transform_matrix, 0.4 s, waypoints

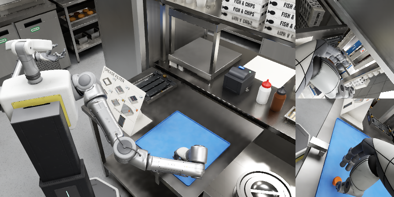R -273 -621 941, 0 0 -100, 97 26 0, 34, tips 14 26 134, 25 76 135, 7 76 135, -11 43 71. L 700 -57 1210, -7 -78 63, 2 63 78, 50, tips 13 -17 134, 26 -84 135, 7 -84 135, -11 -44 71. Base. Camera -1048 -313 2113, 75 -15 -65, -23 -97 -5
right matrix: -0.255 0.967 -0.002 -0.273 0.967 0.255 -0.002 -0.621 -0.001 -0.002 -1.000 0.941; gripper: 0.034; thumb: 0.014 0.026 0.134; index: 0.025 0.076 0.135; middle: 0.007 0.076 0.135; ring: -0.011 0.043 0.071
left matrix: 0.997 0.016 -0.072 0.700 -0.066 0.626 -0.777 -0.057 0.033 0.780 0.625 1.210; gripper: 0.050; thumb: 0.013 -0.017 0.134; index: 0.026 -0.084 0.135; middle: 0.007 -0.084 0.135; ring: -0.011 -0.044 0.071
base: 0.000 0.000 0.000

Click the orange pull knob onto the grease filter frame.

right matrix: -0.272 0.962 -0.002 -0.272 0.962 0.272 -0.001 -0.631 0.000 -0.003 -1.000 0.918; ring: -0.011 0.044 0.071
left matrix: 0.997 0.016 -0.072 0.700 -0.066 0.626 -0.777 -0.058 0.033 0.780 0.625 1.210; thumb: 0.013 -0.018 0.134; index: 0.026 -0.085 0.135; middle: 0.007 -0.085 0.135
